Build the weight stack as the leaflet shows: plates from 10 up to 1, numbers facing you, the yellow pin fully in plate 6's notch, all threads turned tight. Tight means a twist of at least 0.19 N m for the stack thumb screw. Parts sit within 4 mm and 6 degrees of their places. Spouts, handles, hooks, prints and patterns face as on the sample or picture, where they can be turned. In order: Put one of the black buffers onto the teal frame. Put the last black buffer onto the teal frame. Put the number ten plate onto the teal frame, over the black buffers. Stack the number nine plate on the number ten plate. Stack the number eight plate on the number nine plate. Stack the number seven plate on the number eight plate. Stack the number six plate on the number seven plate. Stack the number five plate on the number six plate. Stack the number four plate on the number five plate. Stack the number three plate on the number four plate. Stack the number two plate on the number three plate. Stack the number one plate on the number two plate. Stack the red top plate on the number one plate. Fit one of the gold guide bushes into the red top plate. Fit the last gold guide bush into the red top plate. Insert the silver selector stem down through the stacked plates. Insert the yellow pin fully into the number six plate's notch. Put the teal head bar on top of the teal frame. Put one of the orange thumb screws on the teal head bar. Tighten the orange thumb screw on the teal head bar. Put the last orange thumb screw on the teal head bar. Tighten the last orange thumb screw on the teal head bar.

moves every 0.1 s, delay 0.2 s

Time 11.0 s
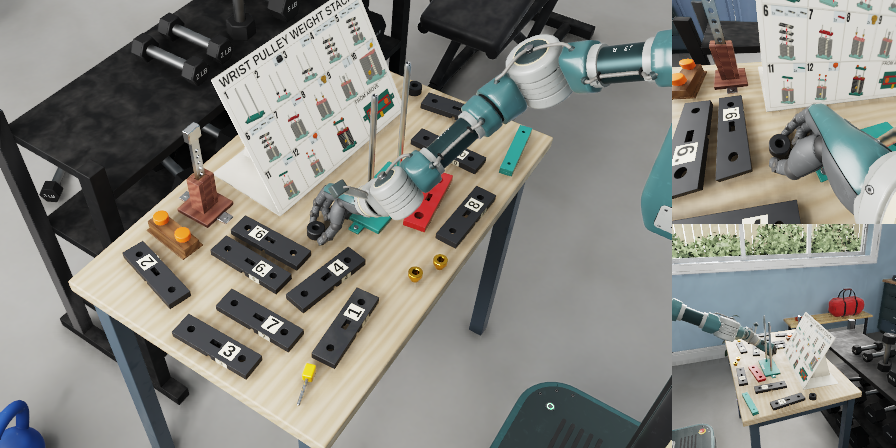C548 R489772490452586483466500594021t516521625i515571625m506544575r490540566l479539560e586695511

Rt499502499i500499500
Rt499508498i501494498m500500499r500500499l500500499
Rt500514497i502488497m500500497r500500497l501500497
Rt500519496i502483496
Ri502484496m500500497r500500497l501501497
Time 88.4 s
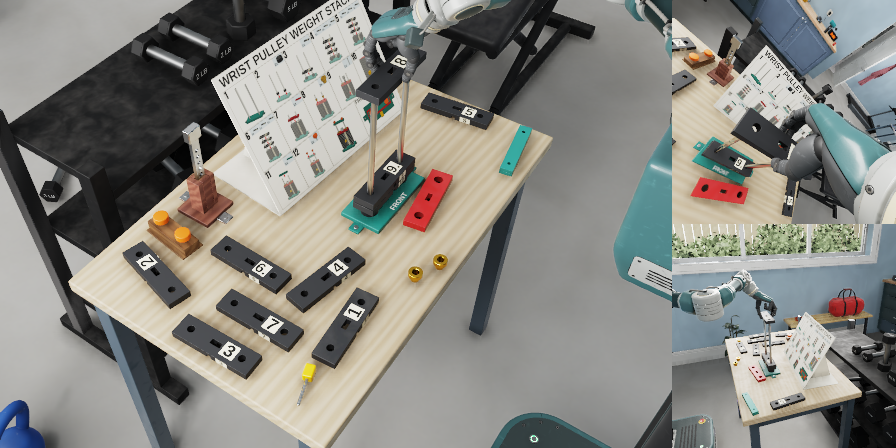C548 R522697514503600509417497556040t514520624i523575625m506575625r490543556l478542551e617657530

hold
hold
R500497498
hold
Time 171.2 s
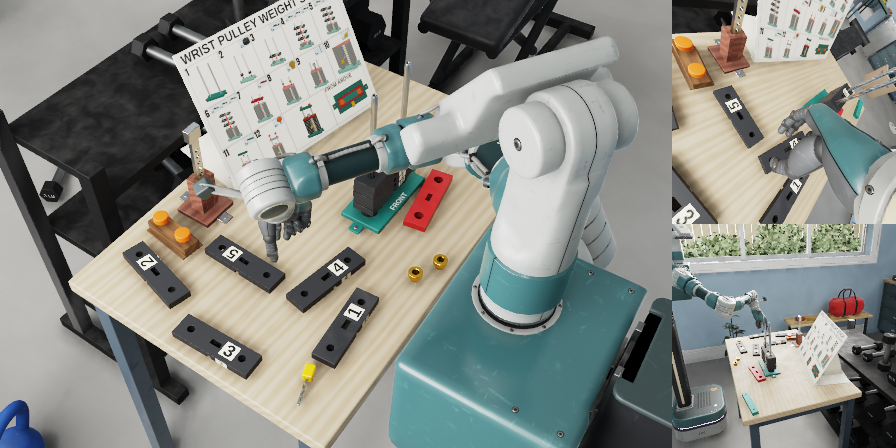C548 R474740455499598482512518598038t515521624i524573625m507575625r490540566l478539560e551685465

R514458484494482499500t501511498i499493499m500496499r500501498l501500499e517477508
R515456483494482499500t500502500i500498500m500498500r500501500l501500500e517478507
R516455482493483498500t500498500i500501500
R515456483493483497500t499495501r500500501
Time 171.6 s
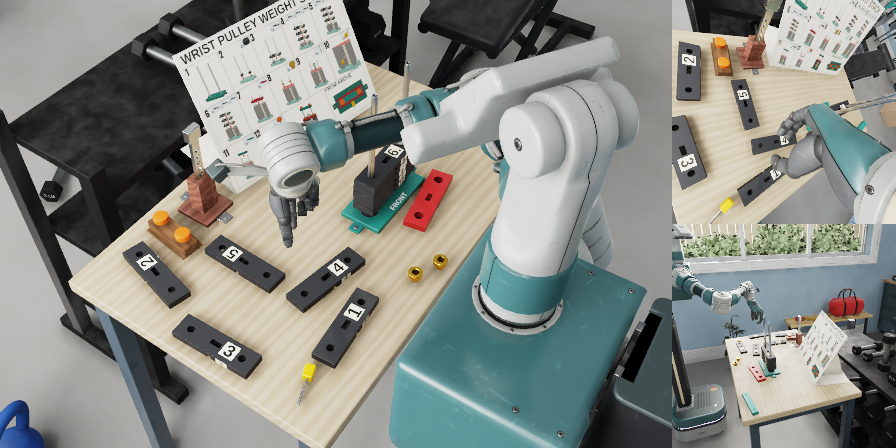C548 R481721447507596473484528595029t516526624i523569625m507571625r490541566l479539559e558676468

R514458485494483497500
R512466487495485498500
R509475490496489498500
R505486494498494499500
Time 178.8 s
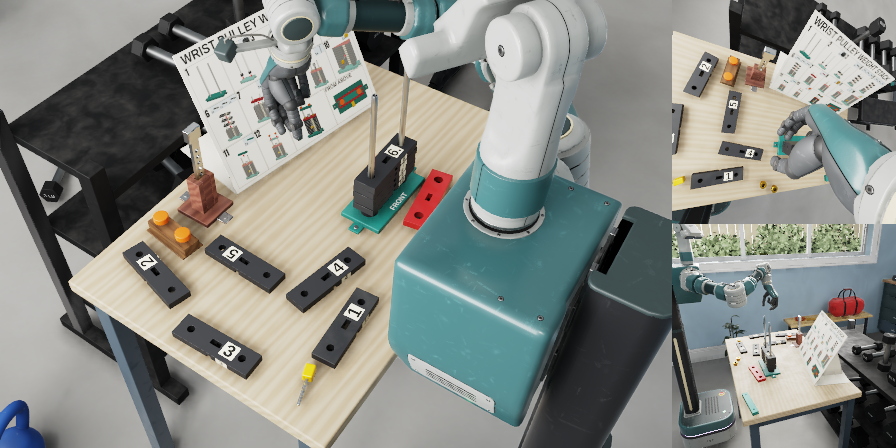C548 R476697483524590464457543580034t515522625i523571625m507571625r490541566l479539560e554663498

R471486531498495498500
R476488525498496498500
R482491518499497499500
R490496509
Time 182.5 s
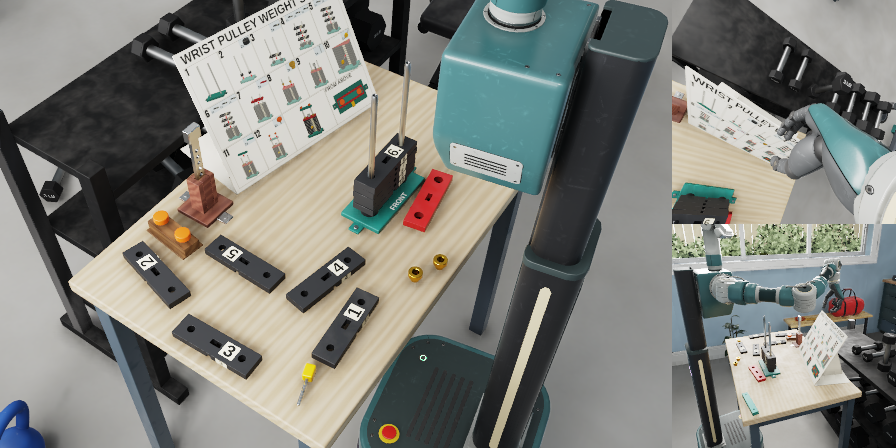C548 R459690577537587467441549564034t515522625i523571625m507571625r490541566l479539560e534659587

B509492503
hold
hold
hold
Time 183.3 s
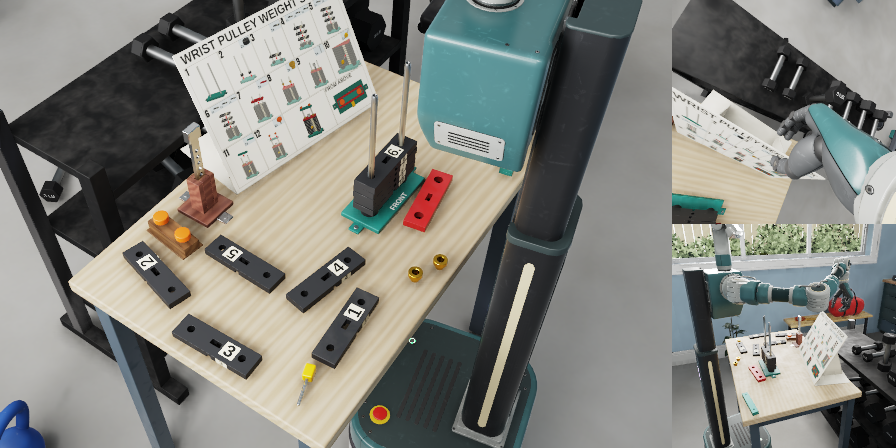C548 R454690583537587468440549563034t515522625i523571625m507571625r490541566l479539560e530660593

hold
R502510499e503501501
R503521500
R503525501
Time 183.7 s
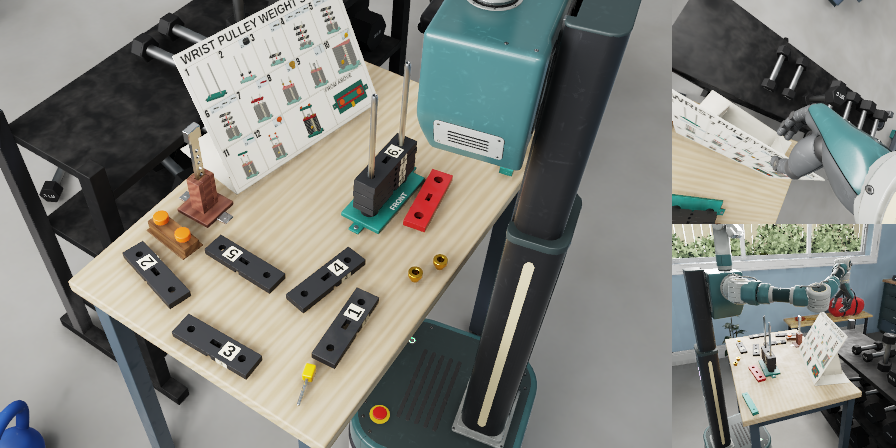C548 R454690583537587468440549563034t515522625i523571625m507571625r490541566l479539560e531660593

R502521500
R501511499
hold
hold
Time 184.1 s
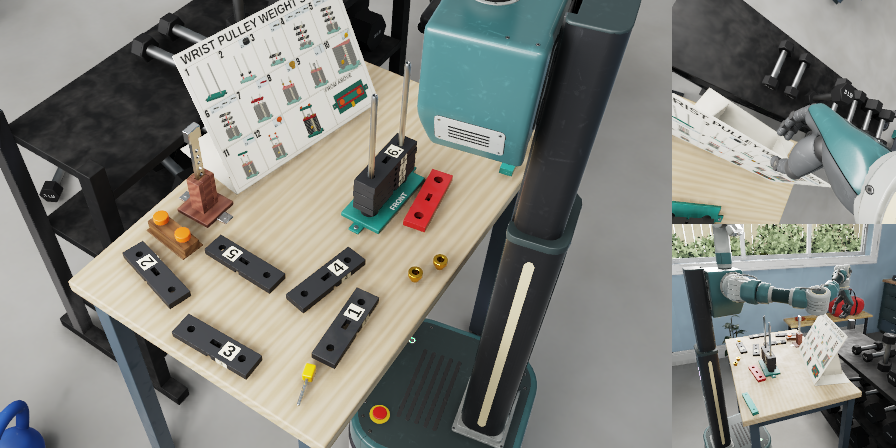C548 R454700584538587468440549563034t515522625i523571625m507571625r490541566l479539560e533663594

hold
R505507495t500506500i500495500m500495500
R508515492
R510520490t500506500i500495500m500495500
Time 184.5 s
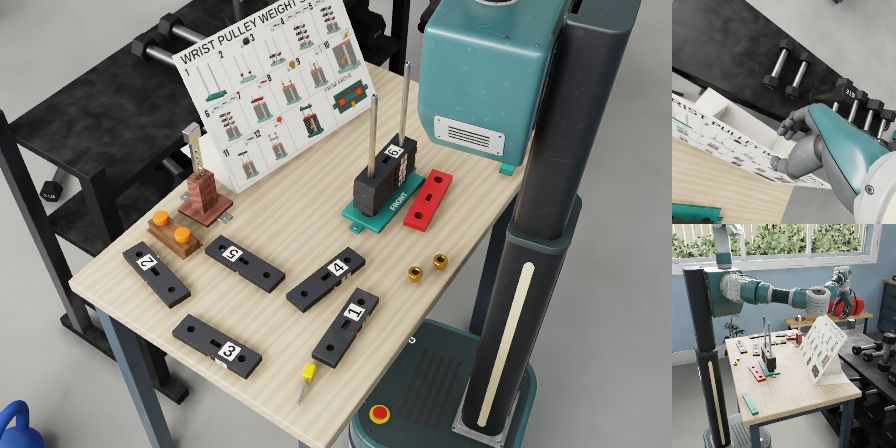C548 R456702583538587468440549563029t515525625i523568625m507569625r490541566l479539560e533664594

R509519489t500505500i500495500m500495500
R509518490t500507498i500497499m500497499r500500499
R508516491t500501500i500498500m500498500r500499500
R505510494t501506498i500497499m500497499r500500499
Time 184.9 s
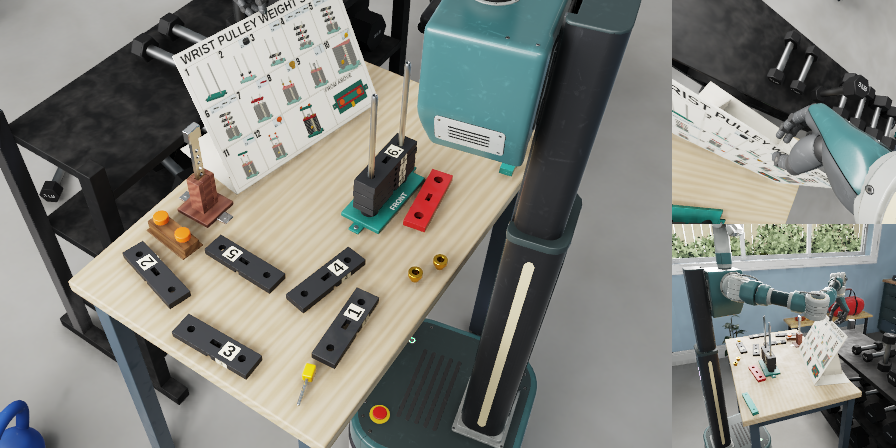C548 R459710580537587468440549563017t515531624i523563625m507563625r490541566l479539560e537668595

R502504497501500500500t501514495i499492498m499492497r500500497l500500498
R500499498t500501500i500499500m500499500r499500500l499500500
Rt500505499i500498500m500498499r500500499l500500499
Rt499490503i501504501m500504502r500500502l500500501
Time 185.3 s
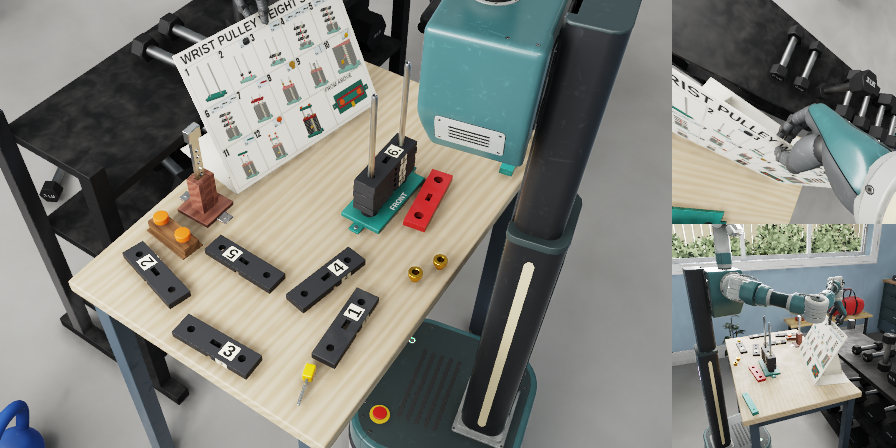C548 R460713578537587469440548564003t516540621i523558624m506558623r490540564l479539558e538669595

Rt500493502
Rt500499502i500498501m500498502
Ri500497501
Rt500505500i500496500m500495500
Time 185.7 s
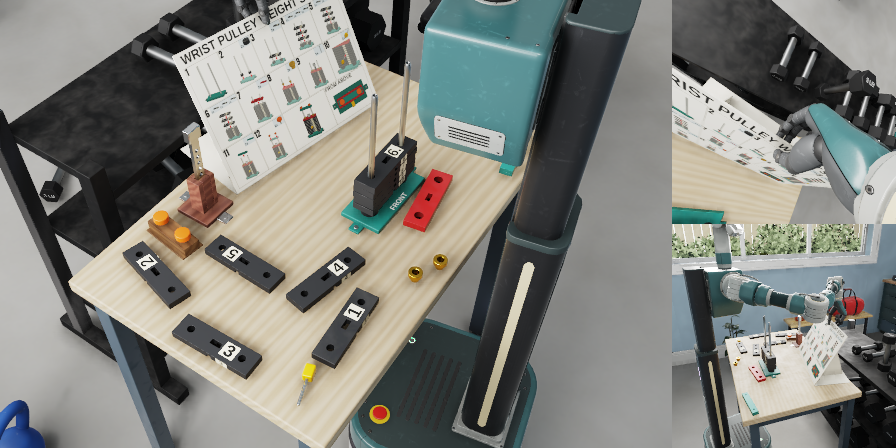C548 R460712578537587469440548564011t515534625i524560625m506560626r490540566l479539559e538669595

Rt500506500i500494500m500494500
Rm500494500
Rt500505500i500495500m500499500
Rt500504498i499498499m500497498
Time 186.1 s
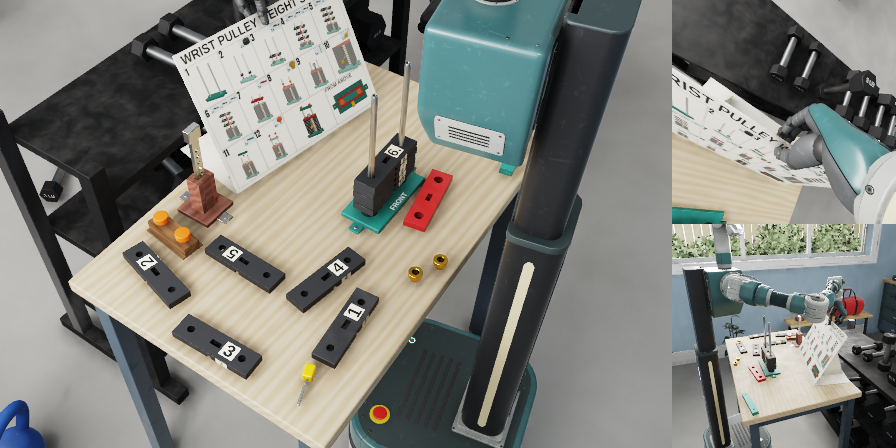C548 R460712578537587469440548564001t515539625i524555626m506555626r490540566l479539559e538669595

Rt501510496i499496498m500494497r500500498l500500498
Rt501516493i498493496m499491495r500500497l501500497
Rt502517493i498492496m499491495r500500497
R501499499i498492497r500500497l501501497
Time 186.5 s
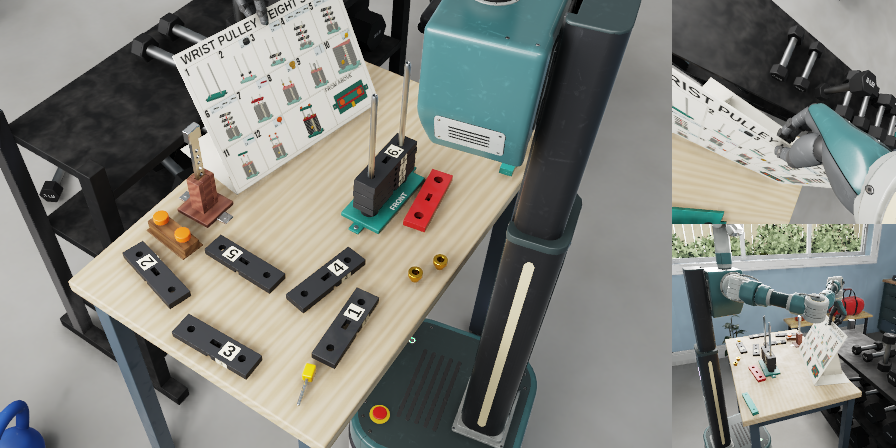C548 R460712578537587469440549564000t515540624i524554625m507554626r490540564l479539558e538669595

R502498498t502516494r500500497
R503497496501500501500m499491496r500500497l500500498
R505495493502500502500r500500497l500500498
R508493491503500503500
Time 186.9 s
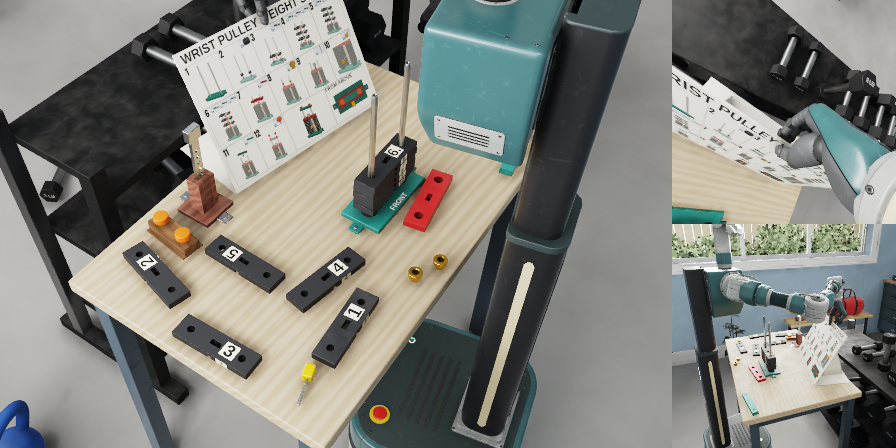C548 R460712578537588469440547564000t515541624i523554625m506554625r490540560l479540554e539669595

R511492488504500505500r500501497l500501498
R513490486506500506500
R515490485506500505500
R515490484506499505500r499501499l500501499e511493504
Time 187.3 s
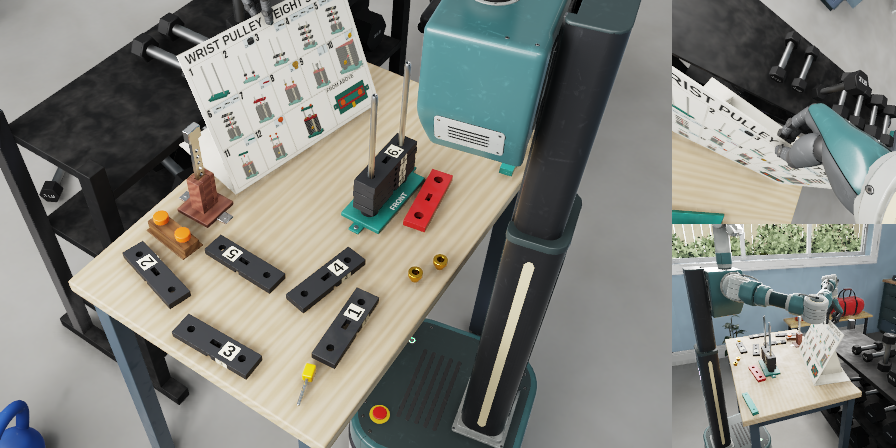C548 R464709574531592475437540567000t515541624i523554625m506554626r490541557l479541552e543668597

R514491485505499505500
R512492486505500505500
R510494489504500503500r500502499
R507495491502500502500
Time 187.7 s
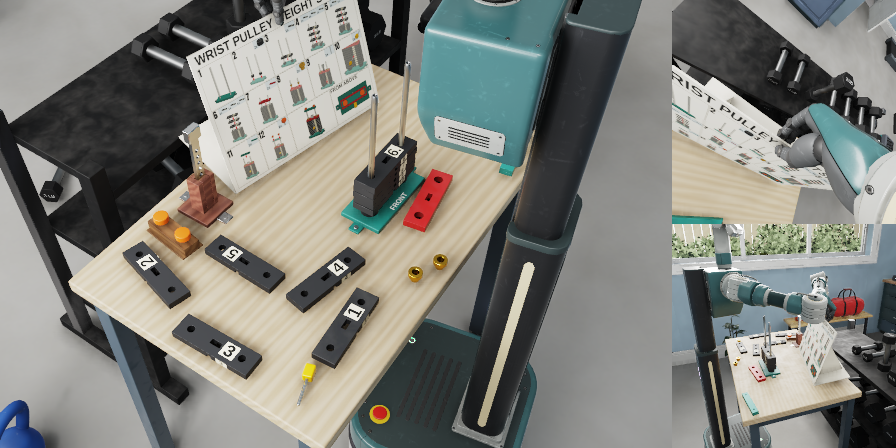C548 R470706568523596483434528569000t515541624i523554625m506554626r490542557l478541551e548666598

R504495495501500501500
R502495497
hold
R500497498
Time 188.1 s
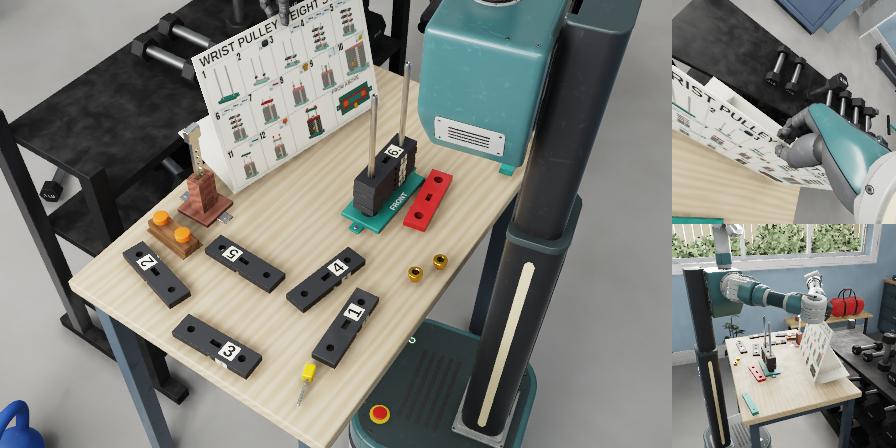C548 R471704567522596485433526570000t515541624i523554625m506554626r490543556l478542551e549666598

hold
hold
hold
R503498497
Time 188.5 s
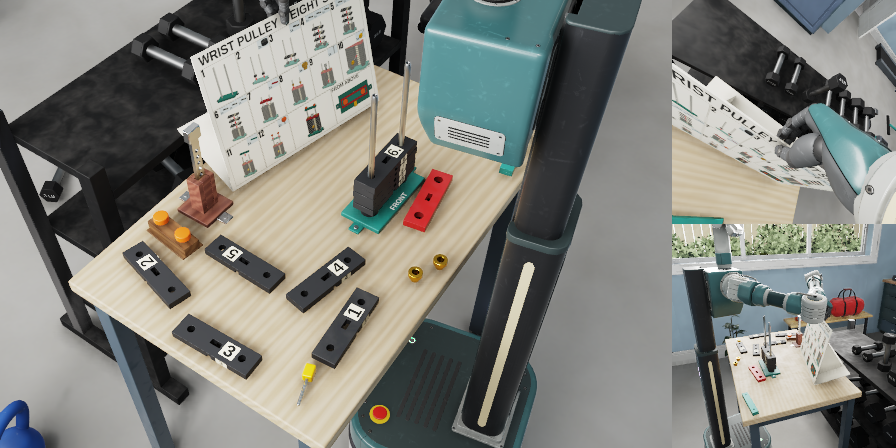C548 R471704567522596484433527570000t515541624i523554625m506554626r490543556l478542551e548665598

R505499495500499500500
R509499492500498500500
R512499490500497500500
R514498488500497500500
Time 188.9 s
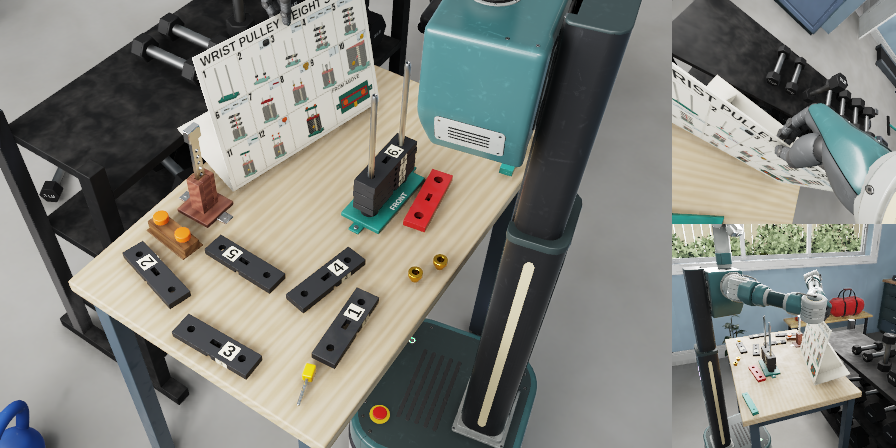C548 R473704565522596485432526569000t515541624i523554625m506554626r490543556l478542551e550666599

R515498487500497500500
R516498486500497500500
R516499486500497500500
R516499486500497500500
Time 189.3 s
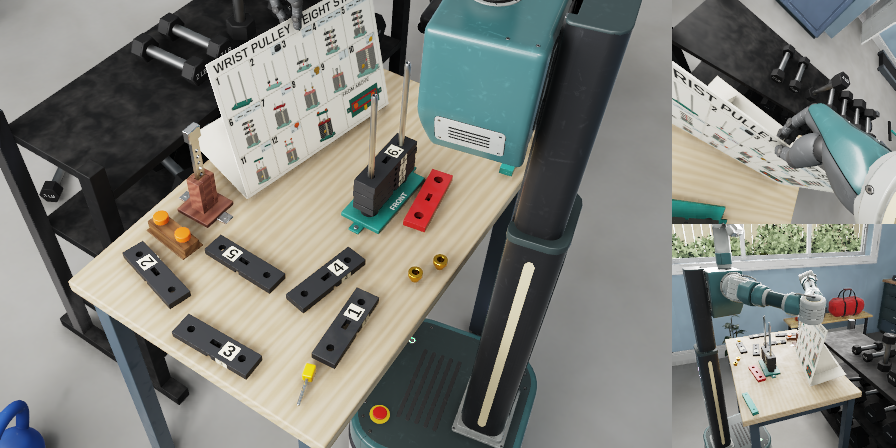C548 R479704561522596486429526566000t515541624i523554625m506553625r490543556l478542551e553665599

R516499486500497500500
R514500487
R512501489500498499500
R508503492500498499500
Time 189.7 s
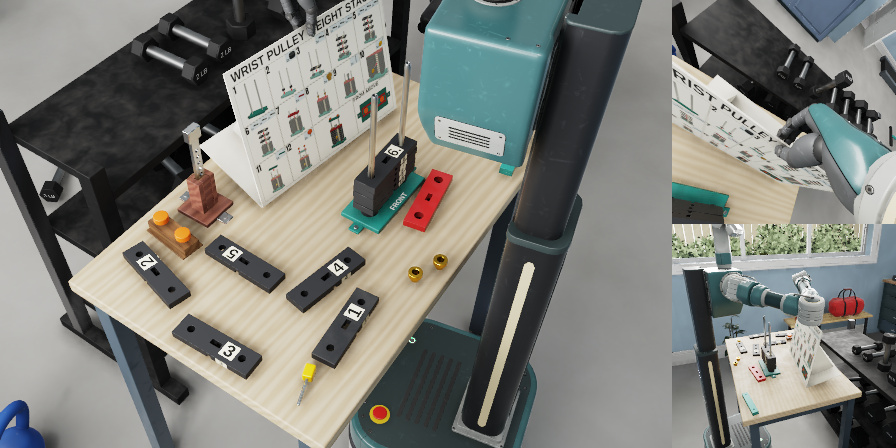C548 R486704555523596487427526563000t515541624i523554625m506553626r490543556l478542551e555666600

R505503495
R501503499499500499500t500516494
R497504501498500498500
R493505504498500497500
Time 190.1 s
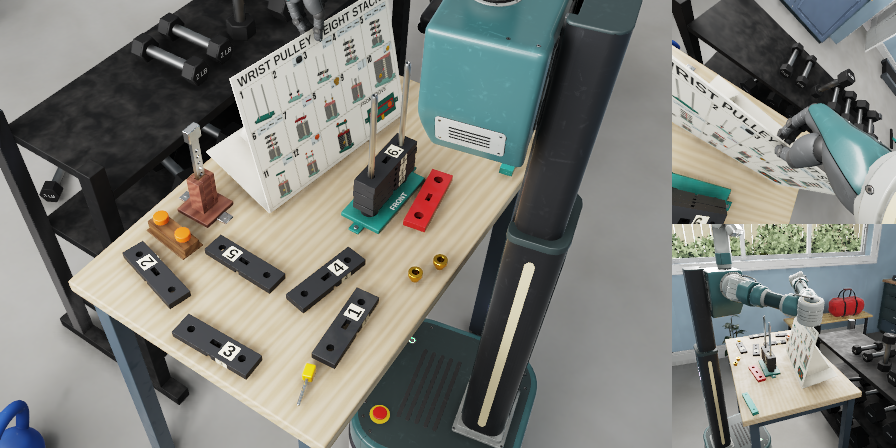C548 R488705554523596487426527562000t515541624i523554625m506553625r490543556l478542551e556666600

R491506507497500495500
R488508509495500494500
R486509510495500494500
R486510510495500494500
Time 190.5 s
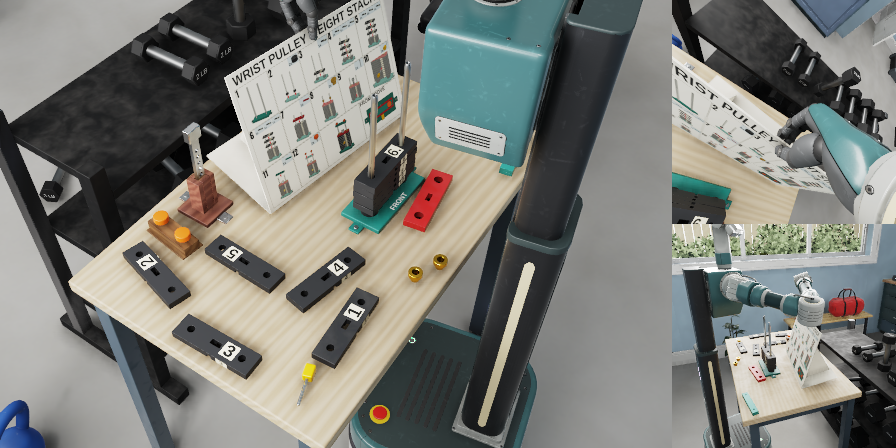C548 R483707558530593481428535560000t515541624i523554625m506553625r490543556l478542551e554667599

R487509509496500494500
R489509508496500494500e493501499
R490508507496500495500e494501499
R492506506497501496500e495501499
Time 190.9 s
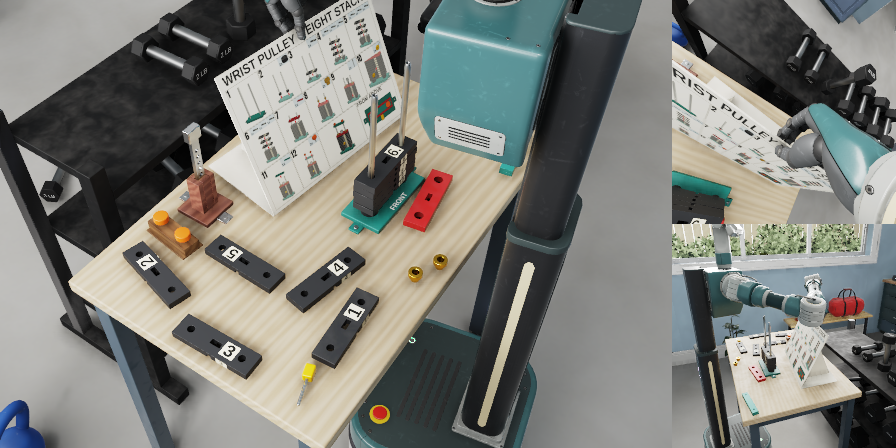C548 R478710562537590476431544558000t515541624i523554625m506553625r490543556l478542551e550668598

R494504505498501497500
R497502502
hold
R500501499
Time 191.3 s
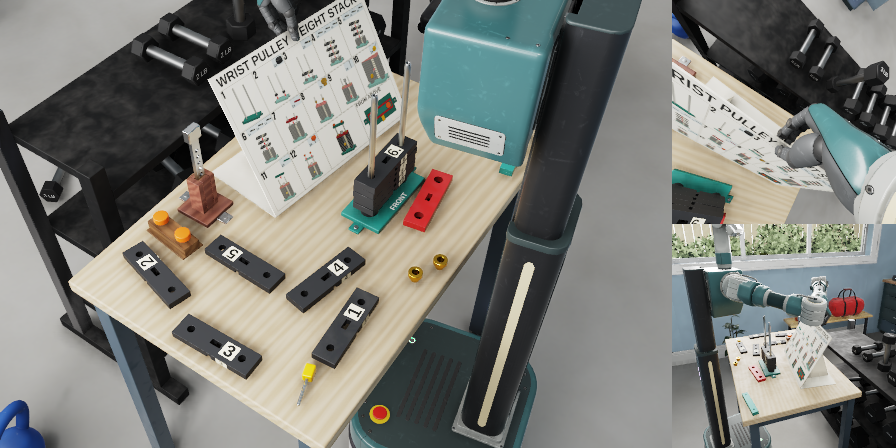C548 R476712564541587472434549557000t515540624i523553625m506553625r490543556l478542551e548668598

hold
Rt501513495i499495498m500495497
Rt500504498i500498499m500498499
Rt500499500i500501500m500501500
Ri500502500m500502500
Rt500499500i500503500m500503500
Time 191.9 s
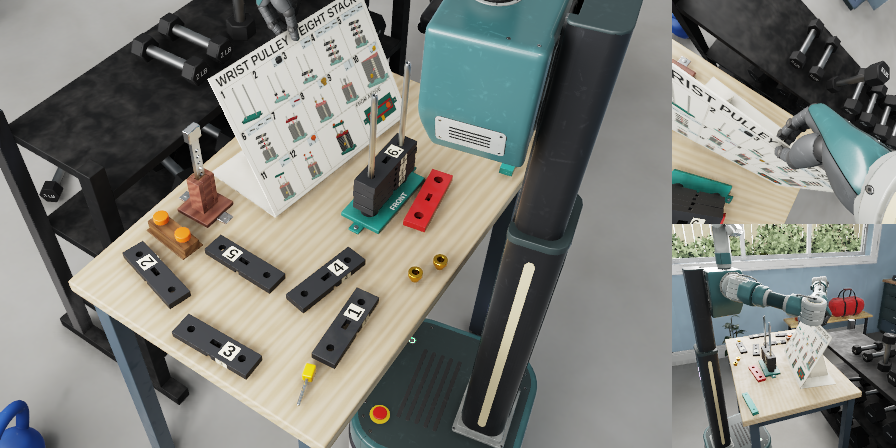C548 R475712564541587472434549557000t515538624i523553625m506553625r490543556l478542551e548668598

Ri500503500m500503500
Rt500496499i500506500m500506500r500499501l500499501
Rt500489499i500511500m500511500r500500503l500499504
Rt501483499i500515500m500515500r500499504l500499503
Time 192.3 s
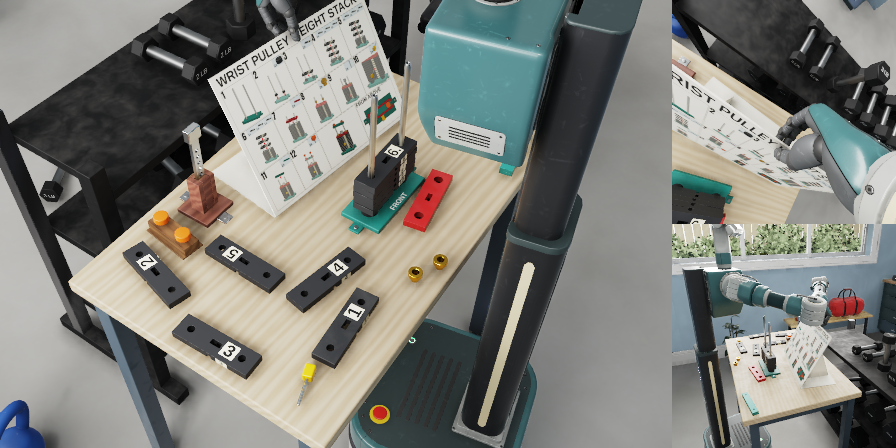C548 R475712564541587473434549557007t514535624i523557625m506557625r490543556l478541551e548668598

Rt501483500i500517500m500517500r500497504l501499505
Rt500485500i500516500m500516500r500498505l501499504
Rm500511500r500500504l501499504
Rr500501503l500500502
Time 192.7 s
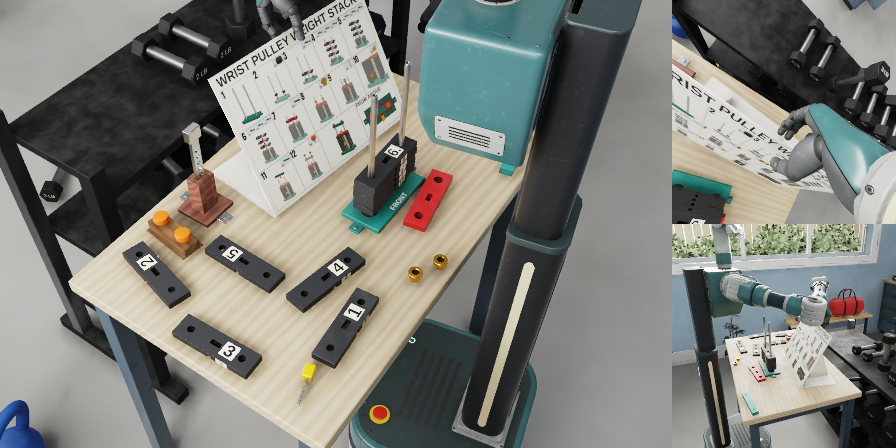C548 R475712564541587473434549557046t515516624i523577625m506577625r490540562l478540557e548668598

Rr500500502l500500501
hold
Rr500499501
Rr500500501
Rr500500501
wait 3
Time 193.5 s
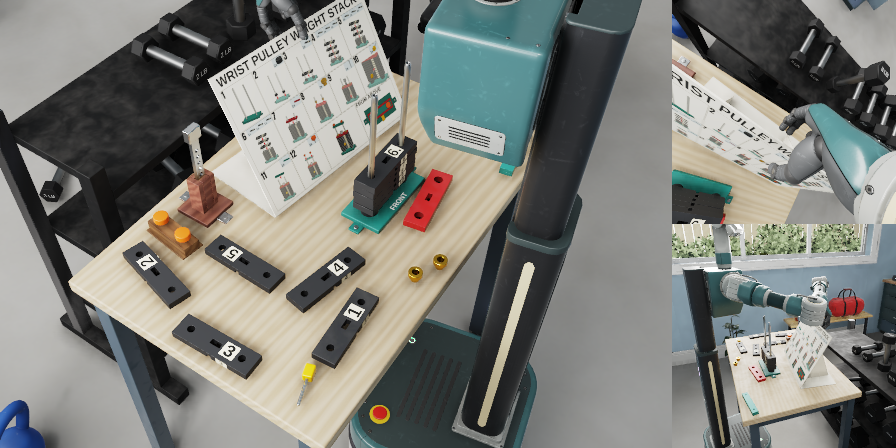C548 R475712564541587473434549557056t515511624i523582625m506582625r490540566l478539559e548668598

hold
R500498499
R495489502
R490477505
R486468507
R485465504500499501500
R491471490502493502500
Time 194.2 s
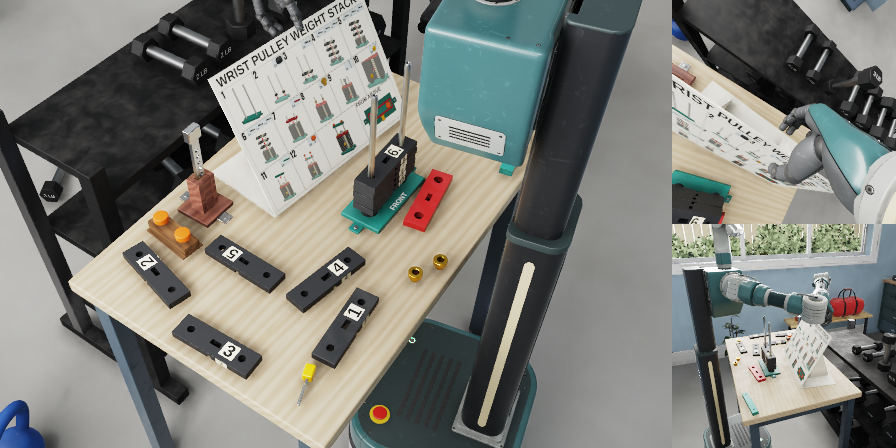C548 R472704566541587473434549557056t515511624i523582625m506582625r490540566l478539559e544666597

R498480475503487503500
R503487463504483504500
R504492458503482505500
R503499457503482505500e488498496
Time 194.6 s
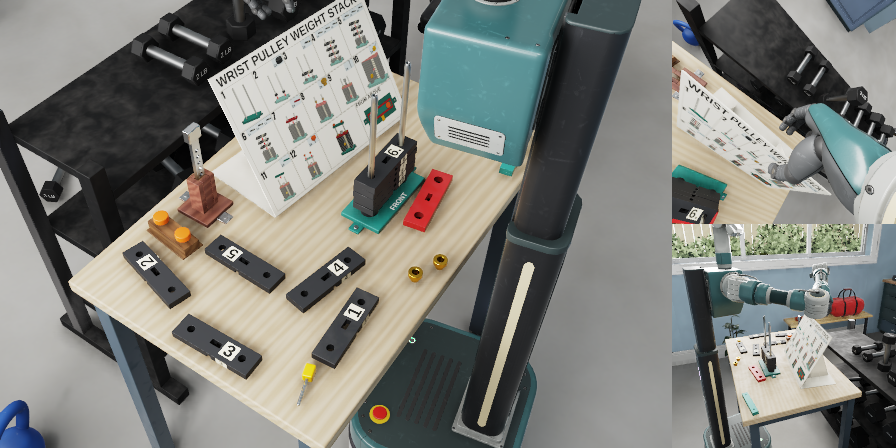C548 R470695556540590484422543545056t515511624i523582625m506582625r490540566l478539559e538663596

R502504458502482505500e486501494
R501508457502482505500
R499512457501482506500
R497516458501482506500
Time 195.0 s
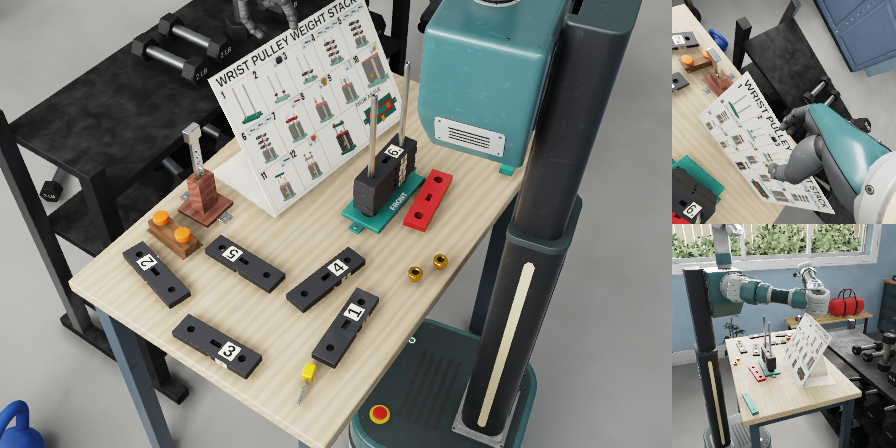C548 R470696541537593496411536527056t515511624i523582625m506582625r490540566l478539559e532664593

R496520458501482506500
R495524458501482506500
R494527458500482506500
R493530459500482506500
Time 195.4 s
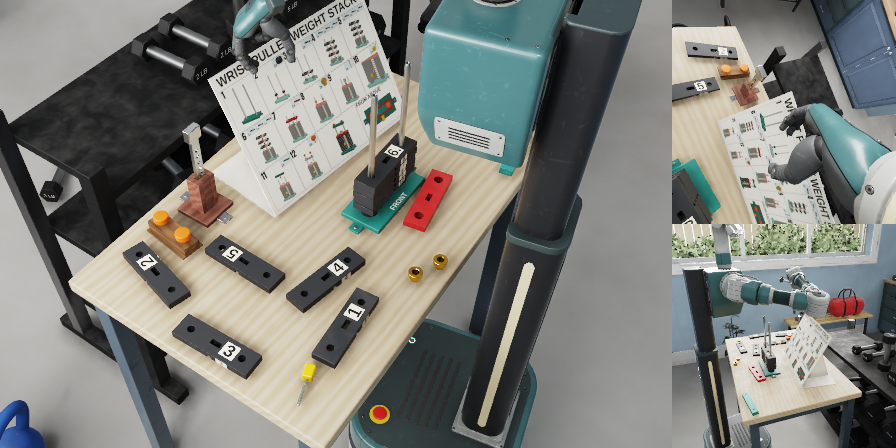C548 R468705525528596507404528502056t515511624i523582625m506582625r490540566l478539559e524669588

R493532460500482506500e486518485
R492534460499482506500e488519485
R492536461498482506500
R492537462498482506500
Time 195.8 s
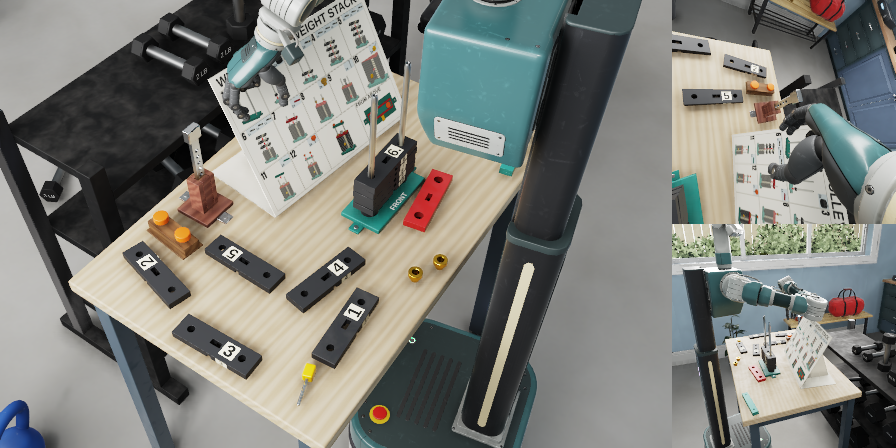C548 R464718508518598513405520477056t515511624i523582625m506582625r490540566l478539559e517677581

R492537463498482506500
R491536464498483505500
R492536465497482505500
R493535466496482505500
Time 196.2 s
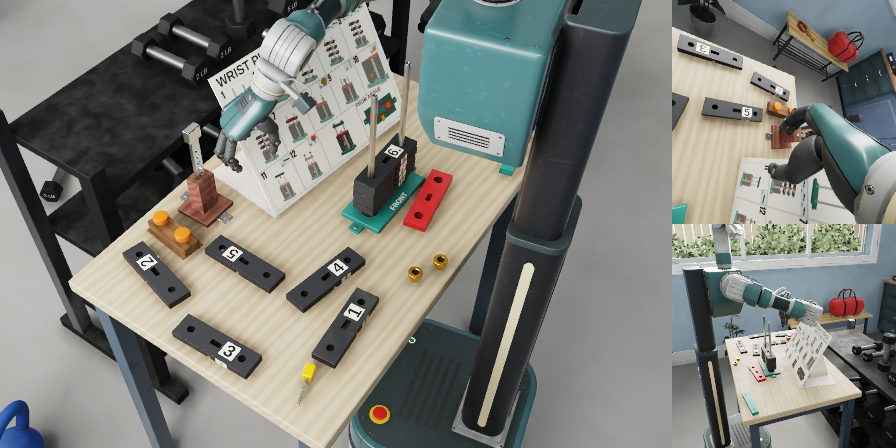C548 R460734493507599513413512452056t515511624i523582625m506582625r490540566l478539559e513687574

R494534467496482505500e495515485
R494531468496483505500
R495529469496483505500
R496524474496485504500
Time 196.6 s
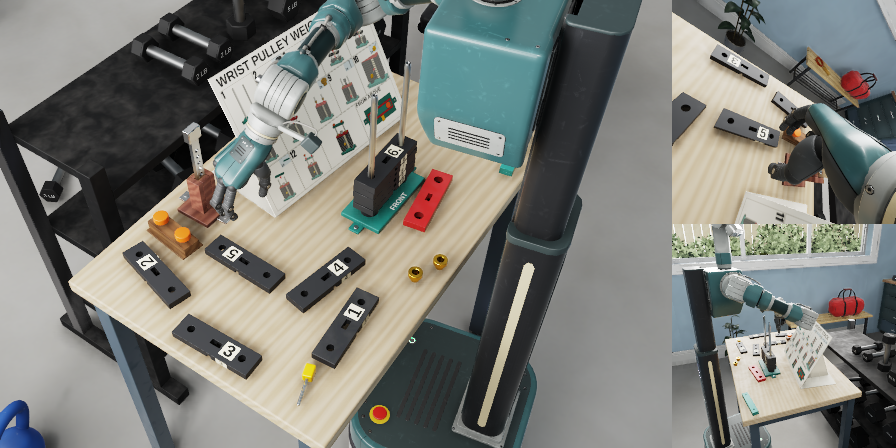C548 R457748479497600509428504431056t515511624i523582625m506582625r490540566l478539559e511694566

R498518480497489503500
R499510488498494502500
hold
hold
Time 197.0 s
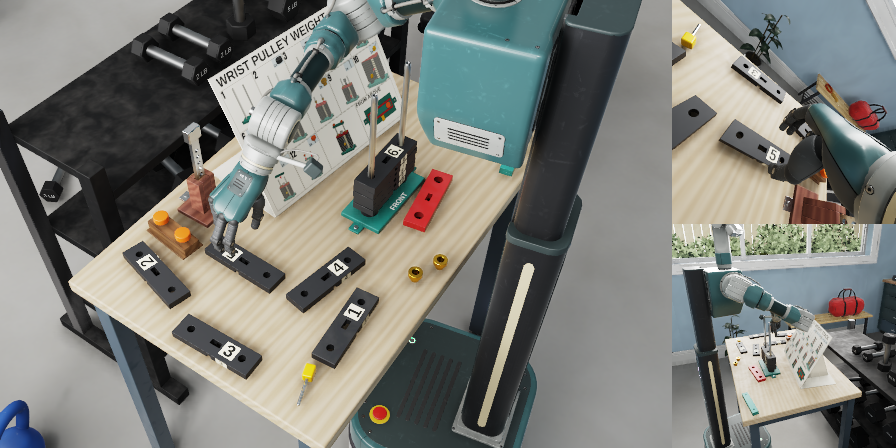C548 R456756470492600504441498420056t515511624i523582625m506582625r490540566l478539559e509698562

hold
R500514499500499500500
R500528498
R501533497
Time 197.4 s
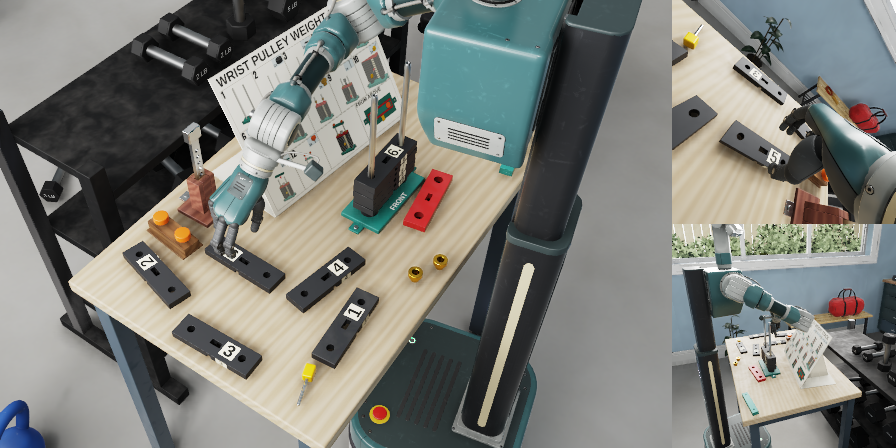C548 R456758470491600503441497419056t515511624i523582625m506582625r490540566l478539559e510698561

R501528497500499501500
R501523499
R500518500
R500510499
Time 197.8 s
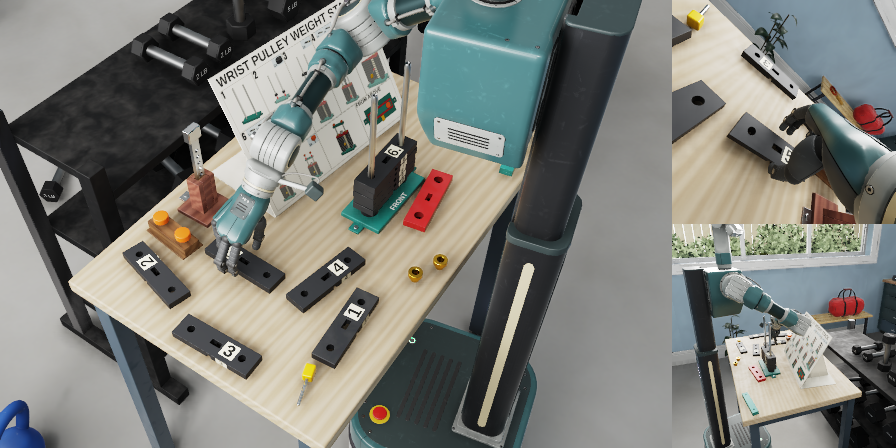C548 R456770469491600503442497418056t515511624i523582625m506582625r490540566l478539559e512704558

hold
Rt501501501
hold
R501503500t501504501i500497501m500497500
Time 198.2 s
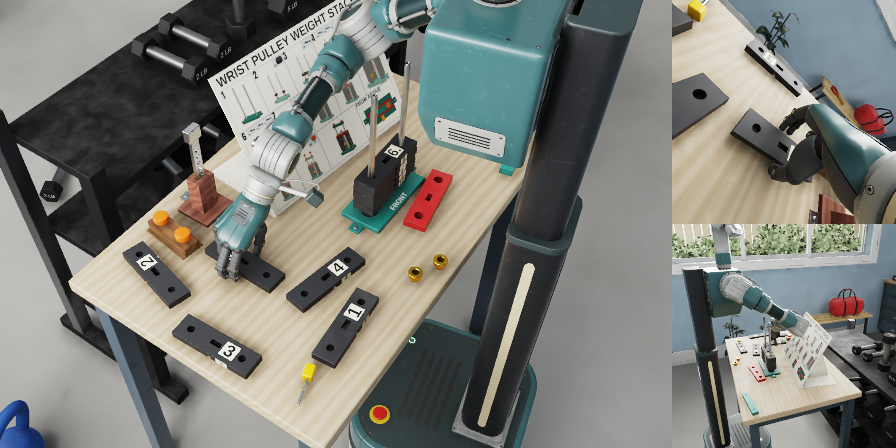C548 R455772469491600503442497418057t514510624i523582625m506582625r490540566l478539559e512705558

Rt501505500i500495500m500495500
Ri500495500m500495500
Ri500495500m500495500
Rt501505500i500496500m500495500
Ri500496500m500495500
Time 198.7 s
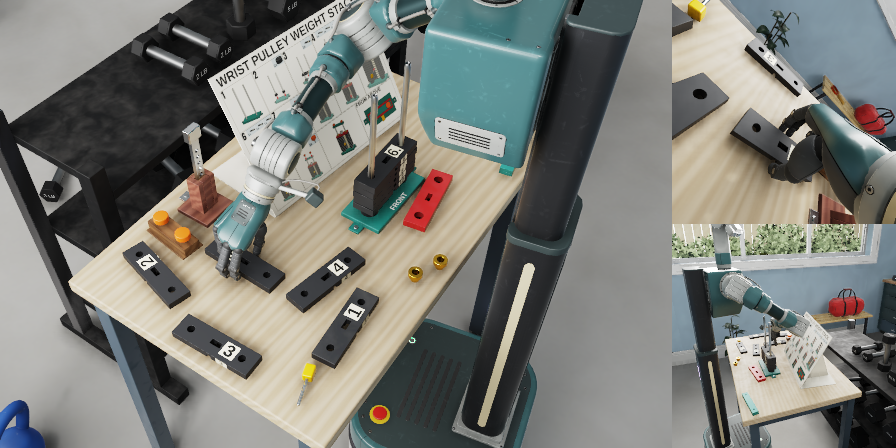C548 R456772469491600504442498418051t514511624i523577625m506577625r490540566l478539559e512704558

Ri500495500m500495500
Rt500506500i500501500m500501500
hold
Ri500502500m500502500
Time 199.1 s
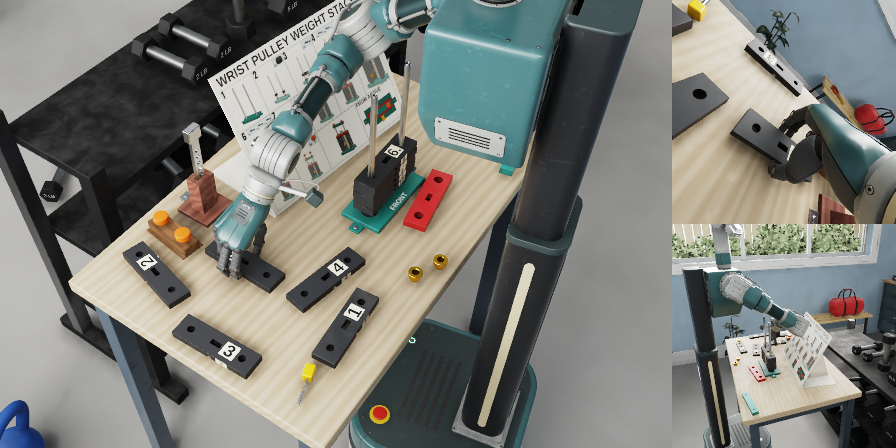C548 R455772469491600503442498418047t515511624i523574625m506573626r490540566l478539559e512705558

Rt501506500
Rt501506500
Rt501506500
Rt501507499i500497499m500497499
Rt502520496i499491498m500490497r500500498l501500498
Rt503532492i499485497m500485495r500500497
Rt503535491i499485497m499485495r500500497l501500497
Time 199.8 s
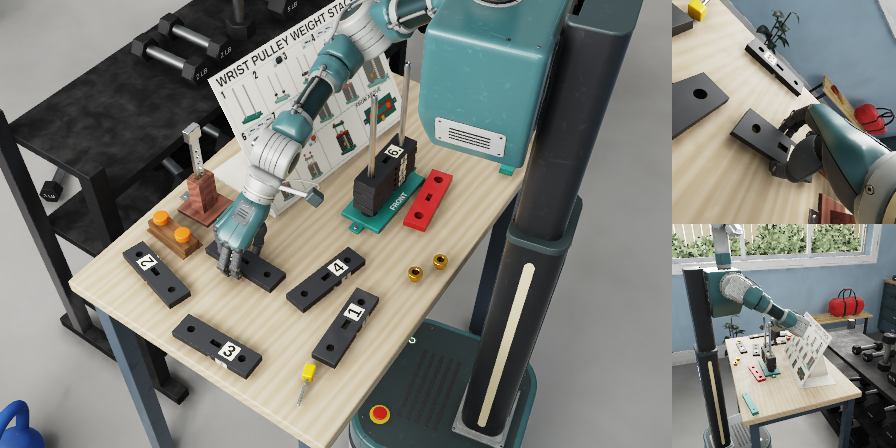C548 R456772470491600504442498418042t515516624i523573625m506573625r490540565l479539558e512704558

Rt503535491i499484497m499484495r500500497
Rt503535490r500500497l500500498
Ri498484496r500500497l500500498
Rr500500497l500501498
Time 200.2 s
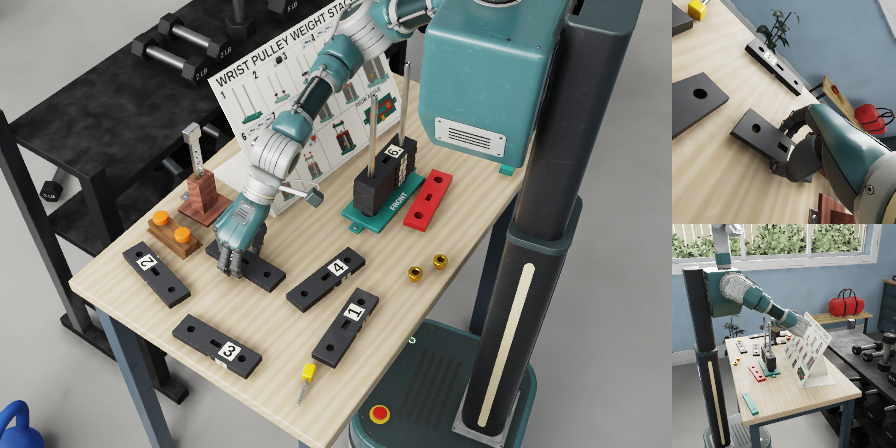C548 R456772469491600504442498418040t515517624i524572625m506572625r490540562l479539556e512704558

R500502499
R500493499r500501497l500501498e497494503
R500481499
R500464499
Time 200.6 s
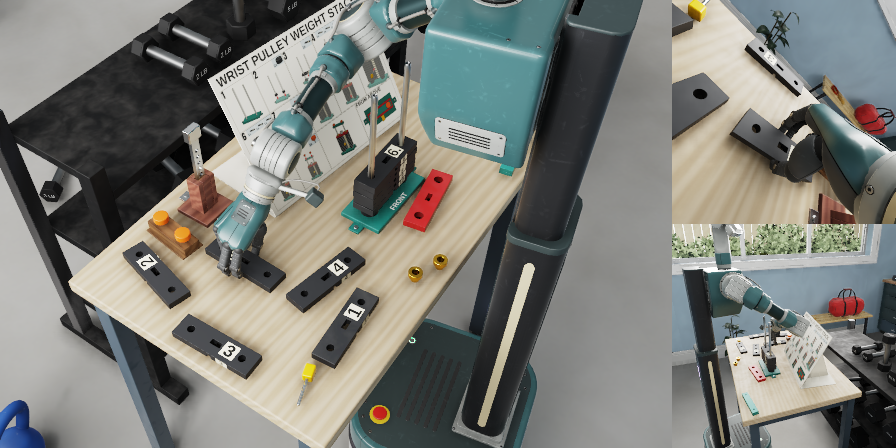C548 R456771470492600504442498418040t515517624i523572625m506572625r490540559l479540553e512704558

R501452500500502500500r499501499l500501499
R501443507500507501500
R501442514500513500500
R500443520500517500500r500501499l500500499e501481517
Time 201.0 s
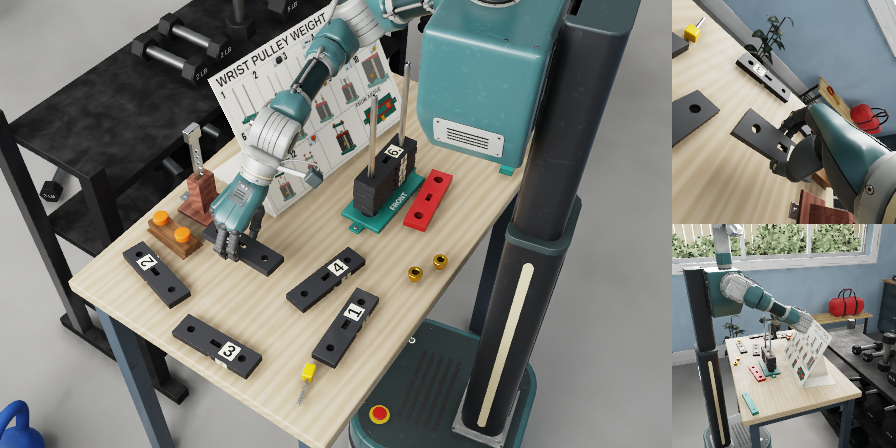C548 R456754471491600504439497421040t515517624i523572625m506572625r490541557l478541552e510698563

R499445521501518500500e499481514
R498446522501518500500e497479512
R496447522501518500500e495477510
R493447523501518500500e494475509
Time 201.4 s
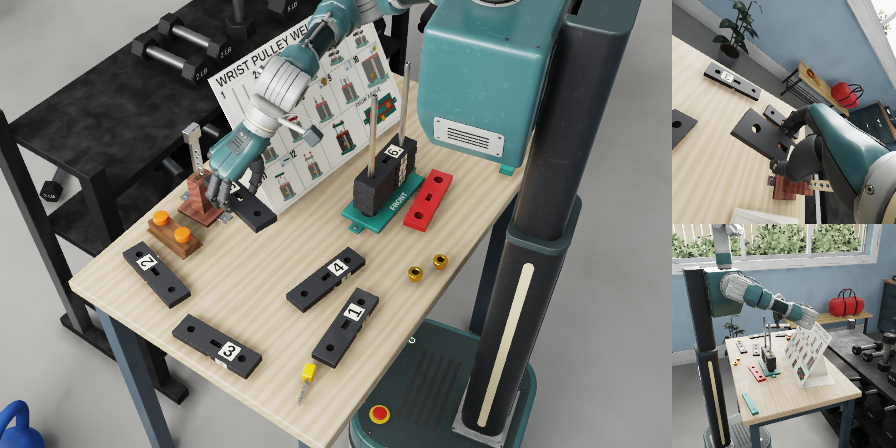C548 R455732480492600506421497439040t515517624i523572625m506572625r490542556l478542551e511690569

R490448524501518500500e493474507
R488451527501518500500e494473508
R485453530501518500500e496473509
R482457534501516500500e499475509
